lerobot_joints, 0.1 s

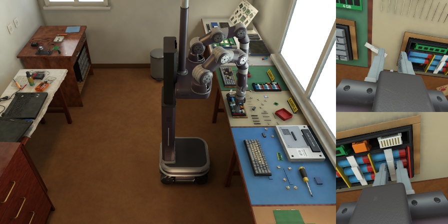R joints -25 48 48 74 0 10 24, 385 -38 37, 0 0 -100, 2 -100 0, 20. L joints 1 58 8 105 -1 10 0, 431 195 97, -1 0 -100, -1 -100 0, 30. Torso joints 800. Base. Camera -165 -1649 1435, 1 75 -66, 100 0 0
{"right_j1.pos": -25.0, "right_j2.pos": 47.6, "right_j3.pos": 47.9, "right_j4.pos": 74.0, "right_j5.pos": -0.5, "right_j6.pos": 10.3, "right_j7.pos": 24.4, "right_grip.pos": 21, "left_j1.pos": 0.7, "left_j2.pos": 57.8, "left_j3.pos": 7.6, "left_j4.pos": 105.3, "left_j5.pos": -1.2, "left_j6.pos": 9.6, "left_j7.pos": 0.0, "left_grip.pos": 32, "t1.pos": 800.3, "forward.pos": 0.0, "left.pos": 0.0, "turn_left.pos": 0.0}

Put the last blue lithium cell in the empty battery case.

{"right_j1.pos": -24.9, "right_j2.pos": 45.9, "right_j3.pos": 48.0, "right_j4.pos": 75.2, "right_j5.pos": -0.5, "right_j6.pos": 10.7, "right_j7.pos": 24.3, "right_grip.pos": 27, "left_j1.pos": 1.2, "left_j2.pos": 58.4, "left_j3.pos": 7.1, "left_j4.pos": 104.1, "left_j5.pos": -1.1, "left_j6.pos": 10.7, "left_j7.pos": -0.6, "left_grip.pos": 32, "t1.pos": 800.4, "forward.pos": -0.1, "left.pos": 0.0, "turn_left.pos": 0.0}
